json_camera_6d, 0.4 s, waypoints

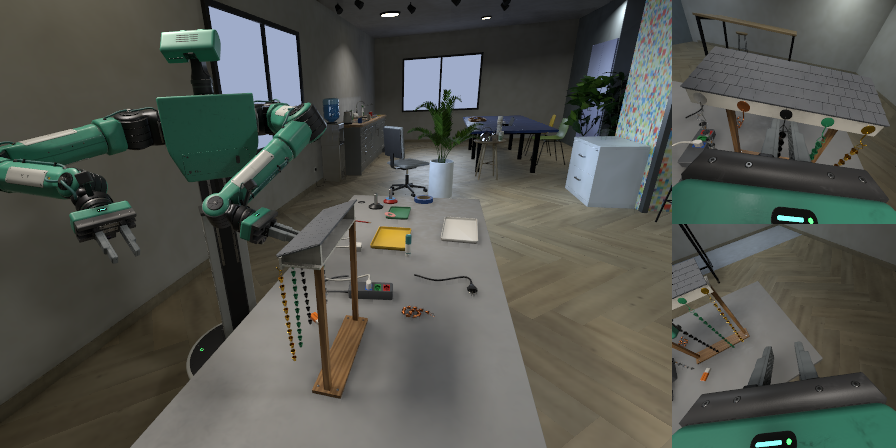R -440 60 717, 64 70 -31, -66 29 -70, 32. L -100 32 848, 94 31 -14, -25 36 -90, 14. Base. Camera 1433, -5 -93 -35
{"right": {"position": [-0.440, 0.060, 0.717], "rotation": [0.398, -0.652, -0.646, -0.655, 0.290, -0.697], "gripper": 0.032}, "left": {"position": [-0.100, 0.032, 0.848], "rotation": [0.230, -0.880, -0.416, -0.251, 0.359, -0.899], "gripper": 0.014}, "base": [0.000, 0.000, 0.000]}

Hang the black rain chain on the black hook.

{"right": {"position": [-0.440, 0.060, 0.717], "rotation": [0.398, -0.652, -0.646, -0.656, 0.290, -0.697], "gripper": 0.032}, "left": {"position": [-0.097, 0.041, 0.850], "rotation": [0.229, -0.880, -0.416, -0.251, 0.360, -0.899], "gripper": 0.008}, "base": [0.000, 0.000, 0.000]}
